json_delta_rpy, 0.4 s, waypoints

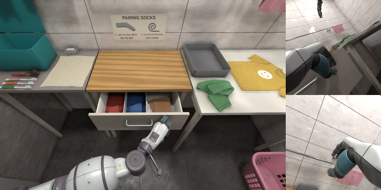R 837 -451 1426, 52 10 -85, 85 -16 50, 52, tips 22 22 153, 30 94 155, 6 94 154. L 500 -123 757, 64 -40 -65, -54 37 -76, 11, tips 21 -43 153, 30 -73 155, 6 -74 155. Base. Head 0 52. Camera 204 0 1404, 62 0 -79, 0 -100 0

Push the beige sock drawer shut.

{"right": {"position": {"x": 0.8, "y": 0.1, "z": -0.5}, "thumb": {"thumb_x": 0.2, "thumb_y": -0.5, "thumb_z": 0.0}, "index": {"index_x": 0.0, "index_y": 0.1, "index_z": 0.0}, "middle": {"middle_x": 0.0, "middle_y": 0.1, "middle_z": 0.0}}, "left": {"position": {"x": 21.3, "y": 0.2, "z": -4.0}, "rotation": {"roll": -2.1, "pitch": -2.8, "yaw": 1.8}, "thumb": {"thumb_x": -0.2, "thumb_y": 0.4, "thumb_z": -0.5}, "index": {"index_x": 0.0, "index_y": 0.0, "index_z": -0.5}, "middle": {"middle_x": -1.1, "middle_y": -0.4, "middle_z": -0.1}}, "base": {"forward": -0.1, "left": 0.0, "turn_left": 0.0}}
